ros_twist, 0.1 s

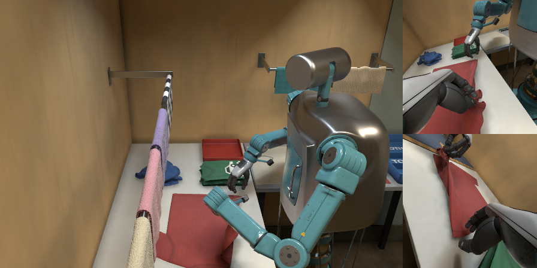R 295 -202 49, 1 0 -100, 90 44 1, 30, tips 15 24 124, 21 69 125, 4 70 126. L 346 87 99, -43 1 -90, -23 97 12, 0, tips 12 -44 122, 23 -54 125, 4 -55 125. Base. Camera 478 1131 986, -1 -89 -45, -100 1 0

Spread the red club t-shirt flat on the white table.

right_twist: {linear: {x: -0.011, y: 0.006, z: 0.022}, angular: {x: 0.00, y: -0.02, z: 0.29}}
right_gripper: {position: 0.030}
right_thumb: {thumb_x: 0.000, thumb_y: 0.000, thumb_z: 0.000}
right_index: {index_x: 0.000, index_y: 0.000, index_z: 0.000}
right_middle: {middle_x: 0.000, middle_y: 0.000, middle_z: 0.000}
left_twist: {linear: {x: 0.000, y: 0.000, z: 0.000}, angular: {x: 0.00, y: 0.00, z: 0.00}}
left_gripper: {position: 0.000}
left_thumb: {thumb_x: 0.000, thumb_y: 0.000, thumb_z: 0.000}
left_index: {index_x: 0.000, index_y: 0.000, index_z: 0.000}
left_middle: {middle_x: 0.000, middle_y: 0.000, middle_z: 0.000}
cmd_vel: {linear: {x: 0.000, y: 0.000}, angular: {z: 0.00}}
